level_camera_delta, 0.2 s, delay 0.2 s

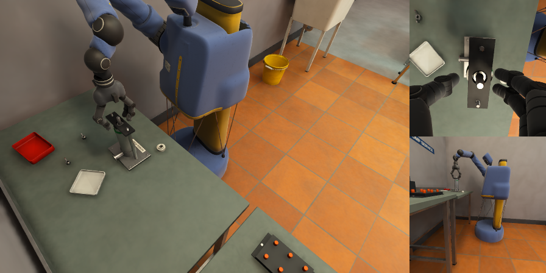R -317 677 663, 0 100 0, 70 0 72, 60, tips 0 -44 176, 15 39 178, -15 39 178. Base. Camera 1697, 3 76 65, 100 -4 0

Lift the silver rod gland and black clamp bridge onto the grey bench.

R500517501500499500504t500500500i500503501m500503501 B500500500
